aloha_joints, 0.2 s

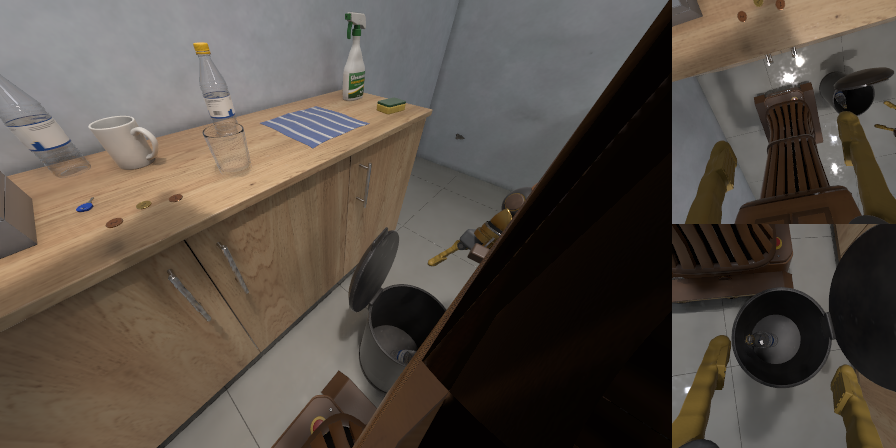R joints 141 108 -26 90 -61 -21 -107, 144 -451 559, 16 38 -91, 93 -37 1, 100. L joints 117 3 80 83 117 86 -103, 426 -59 1041, 0 0 -100, 0 -100 0, 100. Torso joints 357. Camera 144 -60 1004, 49 -53 -69, -72 -69 1
[2.036, 0.046, 1.401, 1.444, 2.035, 1.497, -1.801, 1.00, 2.467, 1.878, -0.453, 1.575, -1.057, -0.364, -1.876, 1.00, 0.357]

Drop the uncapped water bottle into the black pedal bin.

[2.036, 0.046, 1.401, 1.445, 2.035, 1.497, -1.801, 1.00, 2.170, 1.741, -0.232, 1.692, -0.823, -0.309, -2.017, 1.00, 0.357]
